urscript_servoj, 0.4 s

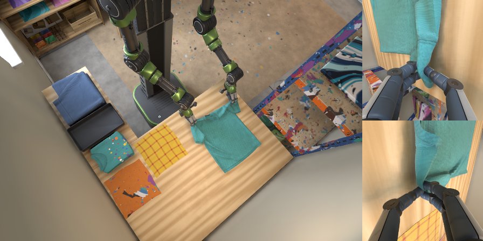R joints -24 -3 74 0 -71 16, 472 -75 40, 64 9 -77, 76 10 64, 0, tips 0 -6 144, 12 5 146, -12 2 145. L joints 6 -3 74 0 -70 -14, 496 240 39, 64 -10 -76, -75 11 -65, 0, tips 0 8 144, 12 -4 147, -12 -2 146. Torso joints 836. Base. Camera 709 -445 1399, -20 22 -95, 57 82 7
servoj([-0.4156, -0.0505, 1.2903, 0.0012, -1.2381, 0.2838]) # right
rq_move(255) # right
set_thumb([0.000, -0.006, 0.144]) # right
set_index([0.012, 0.005, 0.146]) # right
set_middle([-0.012, 0.002, 0.145]) # right
servoj([0.1005, -0.0577, 1.2924, 0.0023, -1.2270, -0.2510]) # left
rq_move(255) # left
set_thumb([0.000, 0.008, 0.144]) # left
set_index([0.012, -0.004, 0.147]) # left
set_middle([-0.012, -0.002, 0.146]) # left
set_torso([0.836])
set_base([0.000, 0.000, 0.0000])

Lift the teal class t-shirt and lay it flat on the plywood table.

rq_move(189) # right
set_thumb([0.000, -0.025, 0.146]) # right
set_index([0.012, 0.024, 0.146]) # right
set_middle([-0.012, 0.022, 0.146]) # right
rq_move(189) # left
set_thumb([0.000, 0.026, 0.146]) # left
set_index([0.012, -0.024, 0.147]) # left
set_middle([-0.012, -0.024, 0.147]) # left
